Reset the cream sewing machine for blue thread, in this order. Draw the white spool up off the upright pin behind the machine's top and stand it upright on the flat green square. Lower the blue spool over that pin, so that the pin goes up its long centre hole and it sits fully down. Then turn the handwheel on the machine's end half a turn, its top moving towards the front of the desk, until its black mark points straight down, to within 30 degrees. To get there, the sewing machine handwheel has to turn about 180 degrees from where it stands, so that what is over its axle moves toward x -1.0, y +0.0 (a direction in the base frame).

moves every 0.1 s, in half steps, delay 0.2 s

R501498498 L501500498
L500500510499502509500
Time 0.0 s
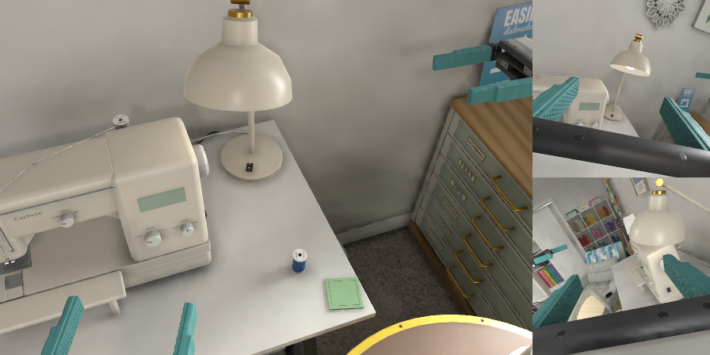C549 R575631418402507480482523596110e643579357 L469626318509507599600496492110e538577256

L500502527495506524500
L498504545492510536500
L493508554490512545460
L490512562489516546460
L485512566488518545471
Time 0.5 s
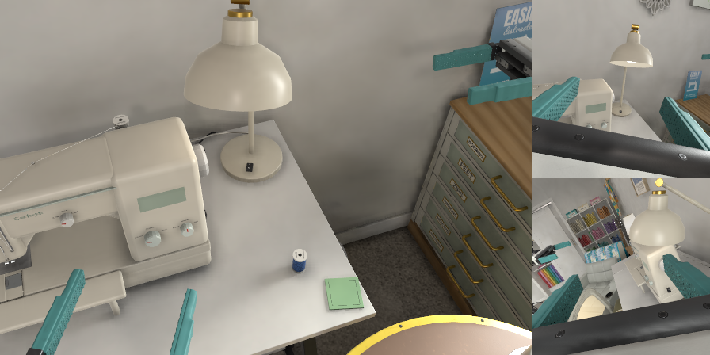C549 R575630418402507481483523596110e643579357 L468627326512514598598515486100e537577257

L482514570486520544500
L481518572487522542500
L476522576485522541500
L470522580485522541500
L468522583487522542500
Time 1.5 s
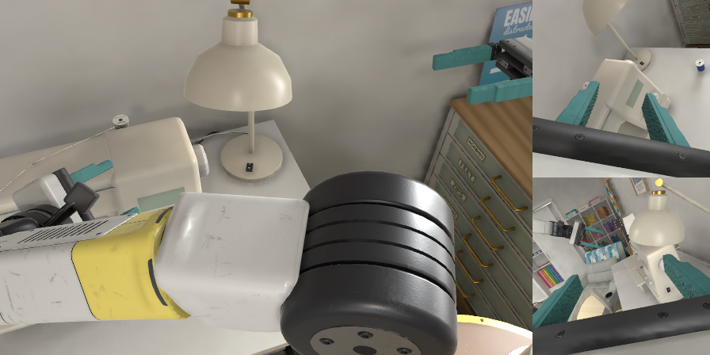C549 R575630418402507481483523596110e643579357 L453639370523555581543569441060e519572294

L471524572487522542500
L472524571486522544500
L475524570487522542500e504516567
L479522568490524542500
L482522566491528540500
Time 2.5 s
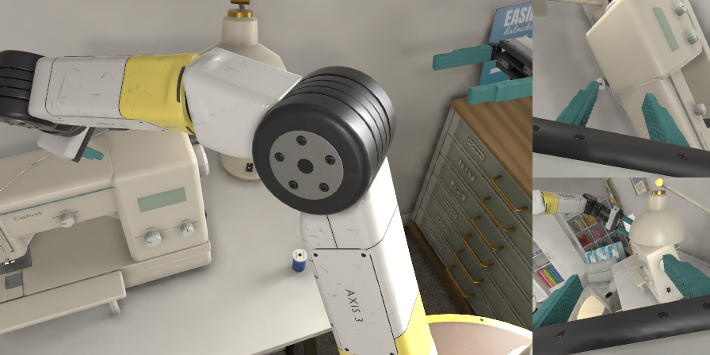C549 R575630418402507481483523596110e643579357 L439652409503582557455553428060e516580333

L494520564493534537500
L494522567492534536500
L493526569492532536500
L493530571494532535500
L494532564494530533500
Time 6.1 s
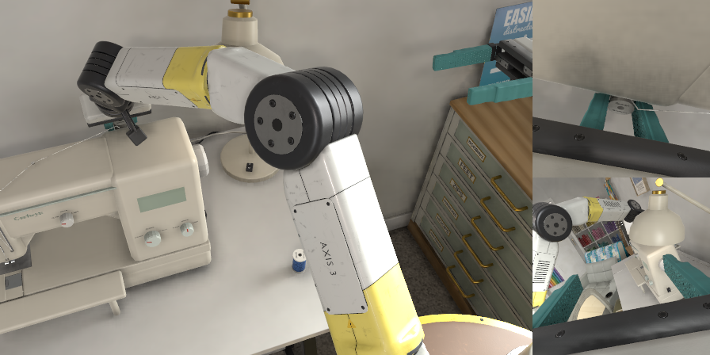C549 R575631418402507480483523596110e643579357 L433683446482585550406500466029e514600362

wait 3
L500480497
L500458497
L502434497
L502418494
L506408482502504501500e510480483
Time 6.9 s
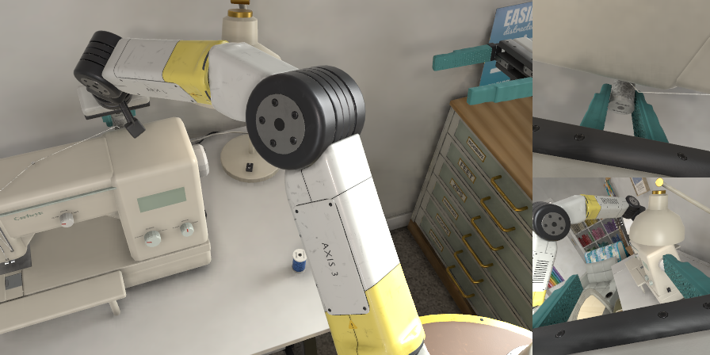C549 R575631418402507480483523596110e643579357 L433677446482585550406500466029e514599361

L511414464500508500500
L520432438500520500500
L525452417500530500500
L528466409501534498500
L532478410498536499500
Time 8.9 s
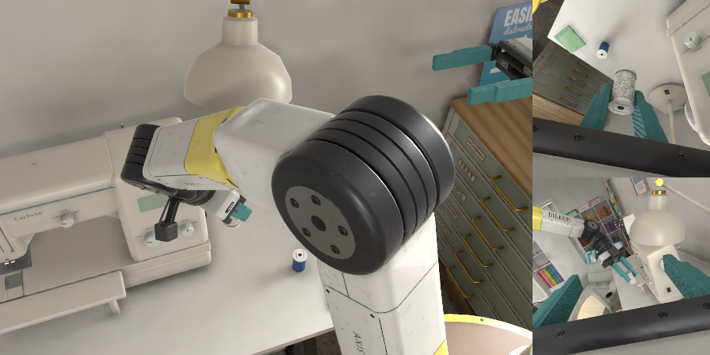C549 R575631418402507480482523596110e643579357 L495682393535586538427500568029e520573314

L586562493500520500500e510508541
L585560494501522498500
L585560494501522498500
L586560497500520500500
L586562497500522500500
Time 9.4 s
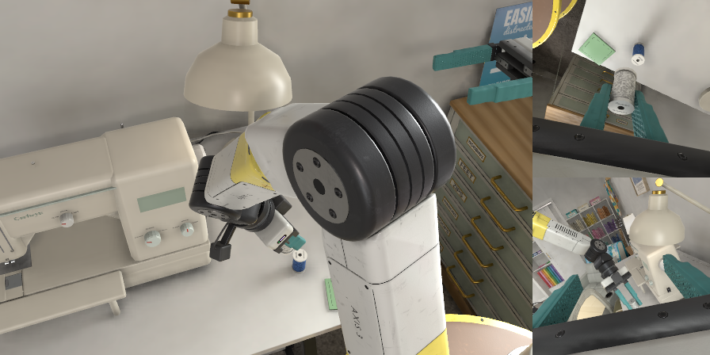C549 R575631418402507481483523596110e643579357 L519700391543585530443500582029e522575322

L584562499501522498500
L582560499501520498500e513528571
L573562498501520498500
L561564497501518498500
L537560497500510500500
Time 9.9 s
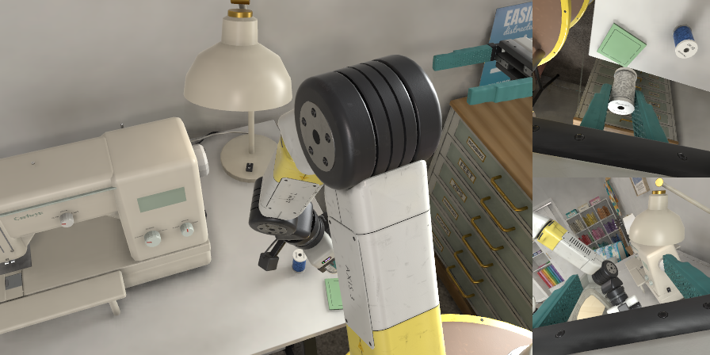C549 R575631418402507481483523596110e643579357 L542718391549585520461500592029e525580339

L517554497
L506538499
L501524498
hold
L500502497
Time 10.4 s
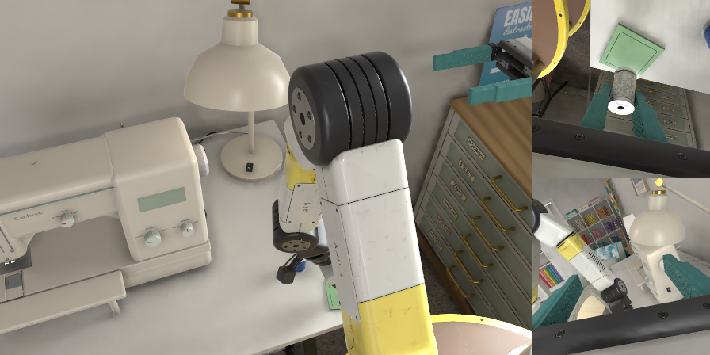C549 R575631418402507481483523596110e643579357 L550732391550585517467501595029e524590354

hold
hold
L498510499
L498522499
L498526499e496524527
L497524498e495522524
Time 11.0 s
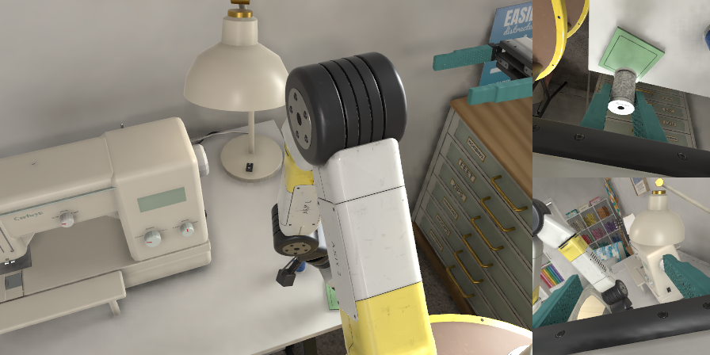C549 R575631418402507480483523596110e643579357 L550734391550585517467500594029e523592356

L498520496e494518518
L500514497502500501527e495514514
Le499508509
L500500497
hold
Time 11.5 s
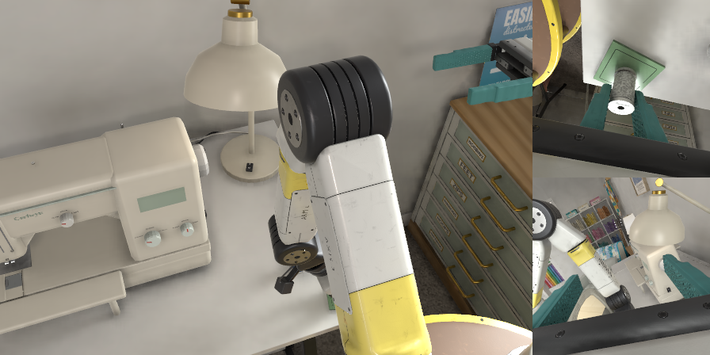C549 R575631418402507480483523596110e643579357 L549740391550585517467500595029e521597361

hold
hold
hold
hold
L493484495
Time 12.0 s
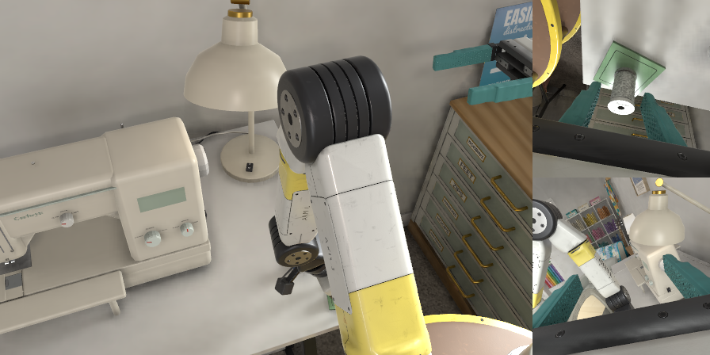C549 R575631418402507480483523596110e643579357 L549741391550585517467500595056e521597361

L485466494
L477456494
L475456497501498498506
L473466503500490500500
L475476511500482500500
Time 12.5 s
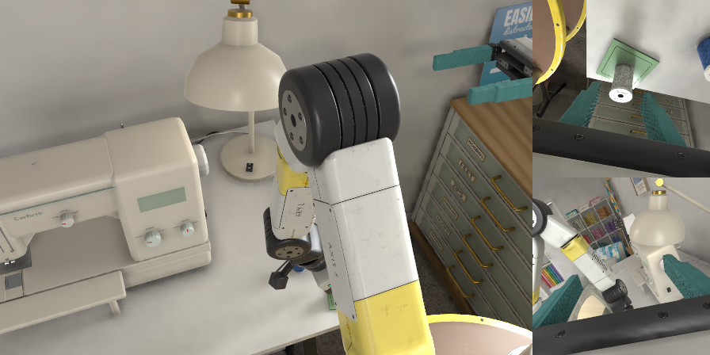C549 R575631418402507480482523596110e643579357 L546733390550585518467500594056e521592356

L474486516500476500500
L472492519500470500500
L471494524500466500500
L467496526500466500500
L466498527500468500500e499502502
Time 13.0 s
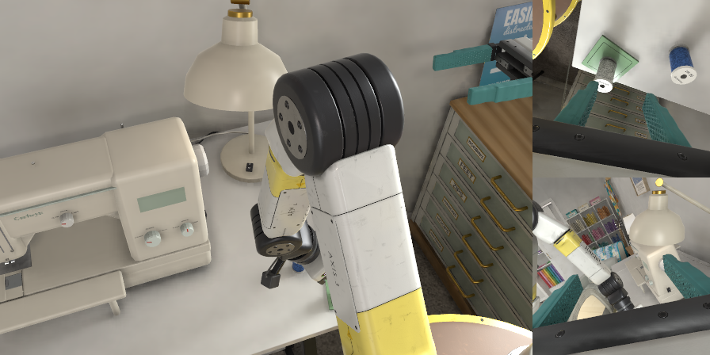C549 R575631418402507480482523596110e643579357 L538728395545585528447500585062e520588349

L464500526500468500500e499502504
L467500523500468500500e498502503
L469500520502468501500
L472502515502468501500
L477504511500466500500
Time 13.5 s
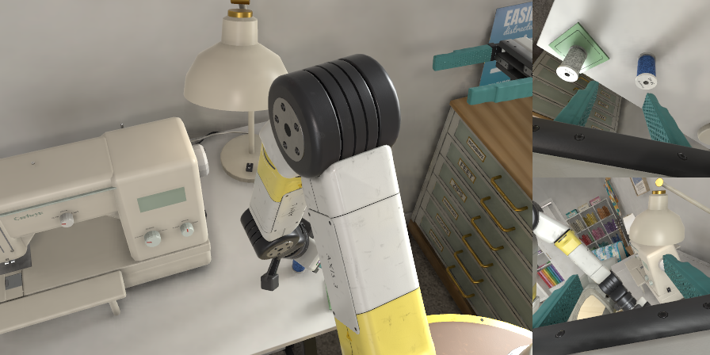C549 R575631418402507480483523596110e643579357 L529728402534585540423500564062e519587349

L480504508500468500500
L479504505502472501500
L487502501502482501500
hold
hold
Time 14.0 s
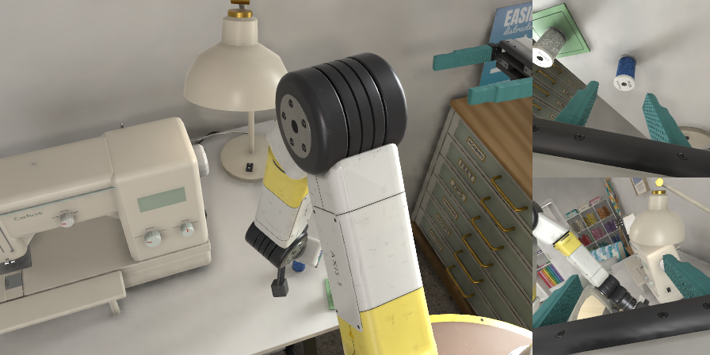C549 R575631418402507480483523596110e643579357 L523730405521585548408500540062e521587350

hold
hold
L503516507
L507532515
L508542516e517538556
L506542512e527540556
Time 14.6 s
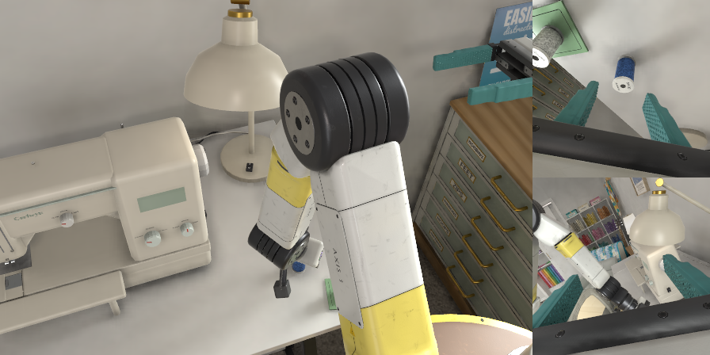C549 R575631418402507481483523596110e643579357 L523732406520585549408500539062e522589352

L503534507e527536549
L502524501e520528534
L498512499e511516520
hold
hold
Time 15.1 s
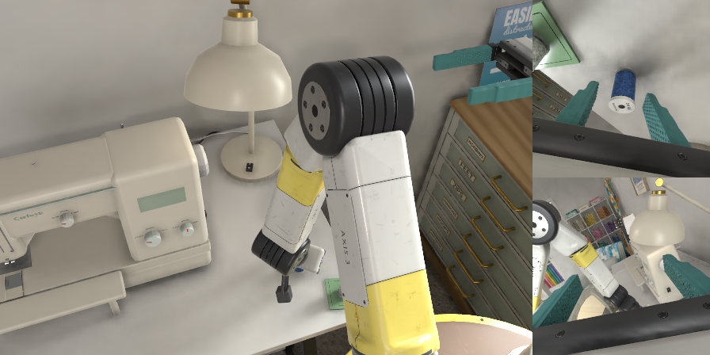C549 R575631418402507481483523596110e643579357 L524742409521585549408500539062e528598364

L501500498500500500460
L501500498500500500460
L500498497500500500460
L500498497
L500498497500500500460
hold
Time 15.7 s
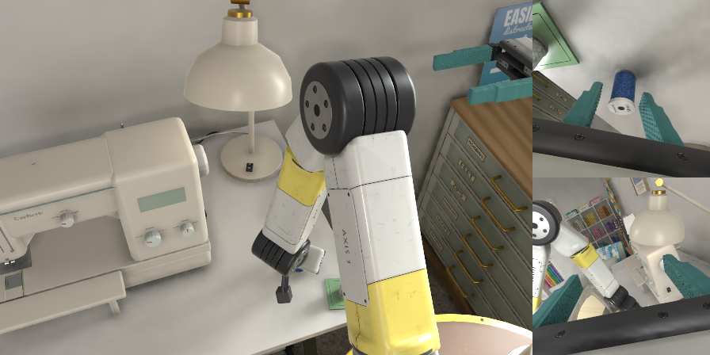C549 R575631418402507480483523596110e643579357 L524742409520585549408500539041e528598365

hold
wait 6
L498480499e510488490
L497458498e517472473
L489438492e503454448
L476424485501498498500e482444426
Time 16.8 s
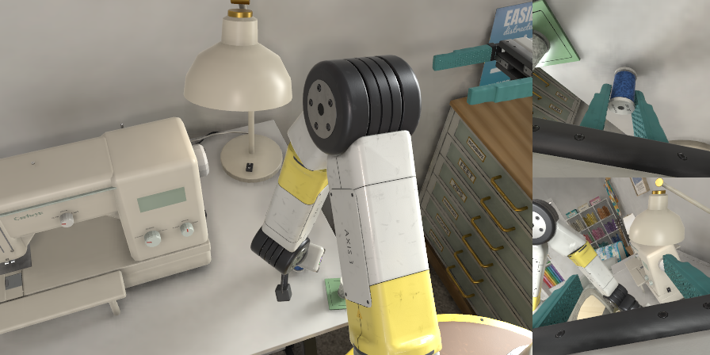C549 R575631418402507480482523596110e643579357 L524739409521585549408500539029e529597364

L456420479501494498500e469444412
L441422473501492498500e463450407
L433424470501490498500e463458407
L429428469503490500500
L428428471502492501500
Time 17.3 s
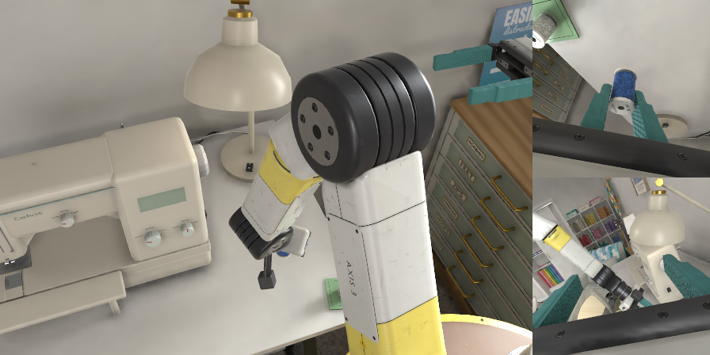C549 R575631418402507480482523596110e643579357 L513718404519584551406500535029e525582343

L428428471500492500500
L427428475501490498500
L426426479501490498500
L427426485500492500500
L428426488500494500500
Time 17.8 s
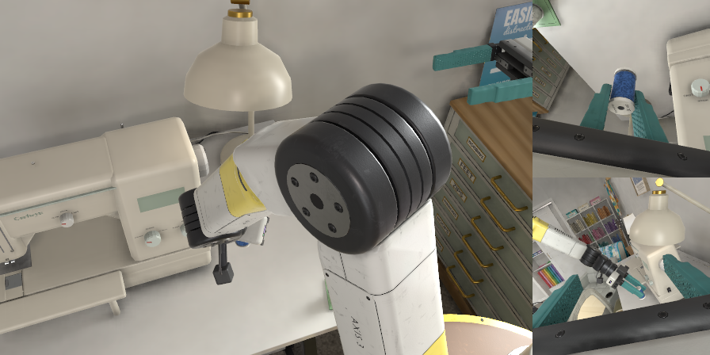C549 R575631418402507480482523596110e643579357 L493698396514583554403500526029e521574319

L426424494499494502500
L427424499499494502500
L429424503500496500500
L428424508498496499500
L428426515497494500500
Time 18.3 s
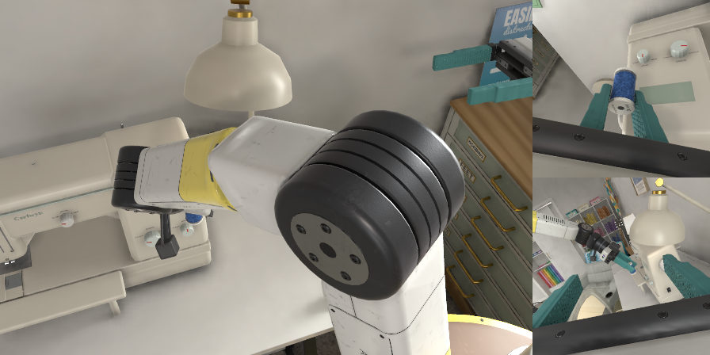C549 R575631418402507480482523596110e643579357 L472677395511584554402500520029e521572309

L428430525499494502500
L429438538499494502500e490518566
L432446550500492500500e485524580
L441460566500482500500e487526577
L447476575502472501500e492528573
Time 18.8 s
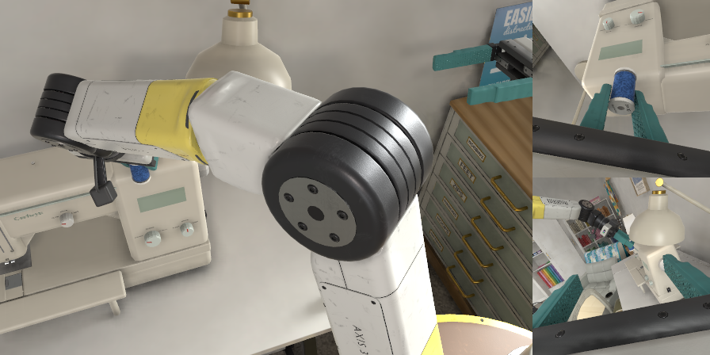C549 R575631418402507481483523596110e643579357 L452658402508585552401500515029e518575318

L456492586502466501500
L464504595502466501500
L469512598502468501500
L475518597503468502500
L477528587503470502500
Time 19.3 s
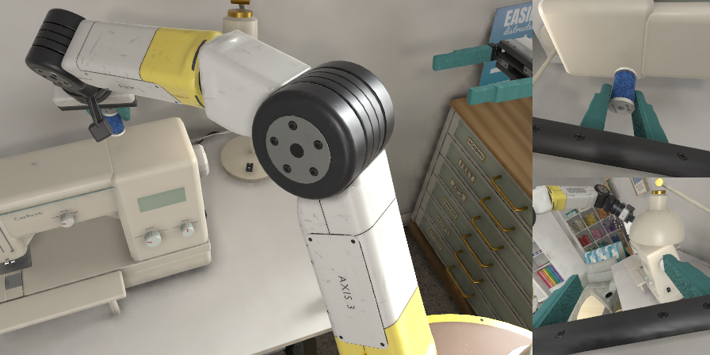C549 R575631418402507481483523596110e643579357 L439655425494585552401500488029e516583339

L482536570502474501500e506550571
L488544548502484501500
L495546528502494501500
L497536510
L499524502
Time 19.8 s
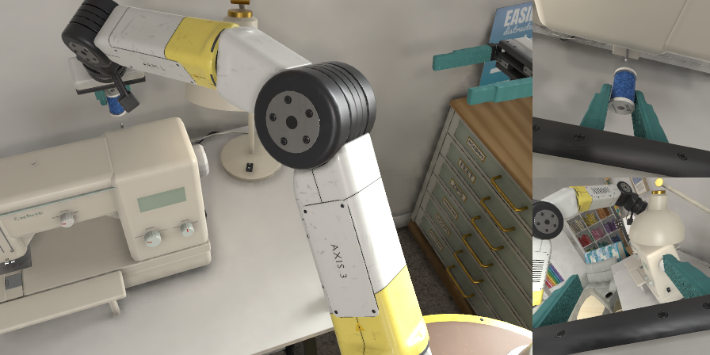C549 R575631418402507481483523596110e643579357 L434664444482585549406500467029e517595358

L501512498
L500504497
hold
hold
hold
hold
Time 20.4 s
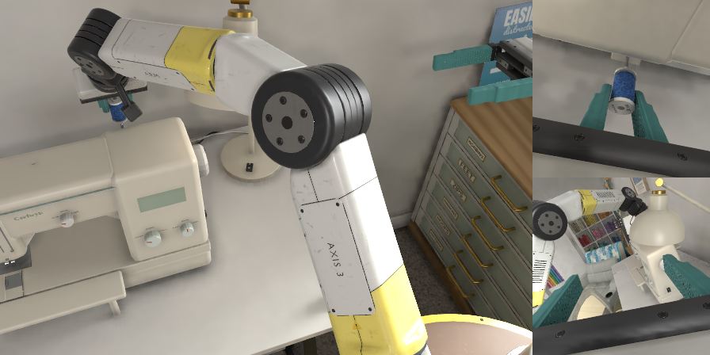C549 R575631418402507480483523596110e643579357 L433669446482585550406500466029e516597360

hold
L501500498
L501506498
L501510498
L501508498
L501508498
L501508498
L500510497
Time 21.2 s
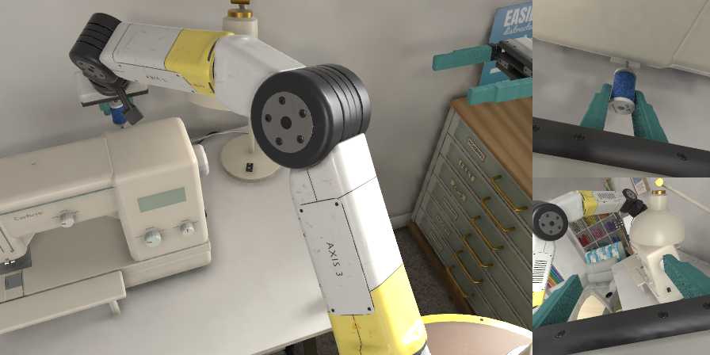C549 R575631418402507480483523596110e643579357 L434671446482585550406500466029e516597360

L500510497
L501508498
L502508497
L502510497
L500510497
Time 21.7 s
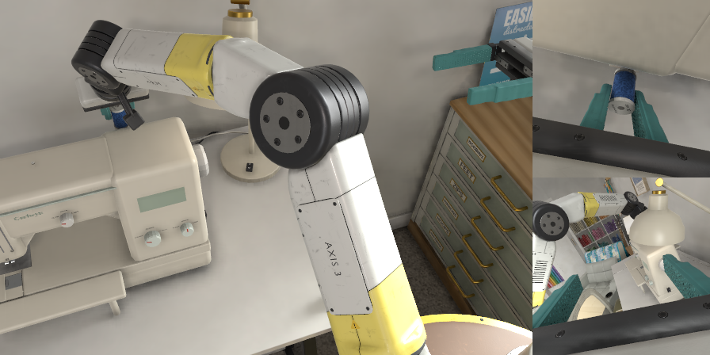C549 R575631418402507480483523596110e643579357 L434674446482585550406500466029e515598360

L500508497
L500508497
L501508498
L501510498
L501510498
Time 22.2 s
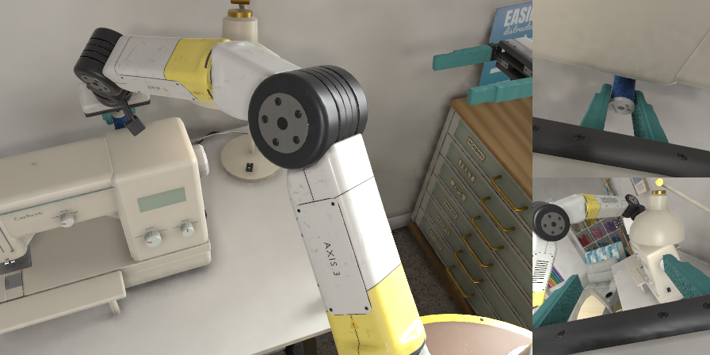C549 R575631418402507480483523596110e643579357 L433677446482585550406500466029e515598361

L501510498
L501510498
L500510497
L500508497
L500508497
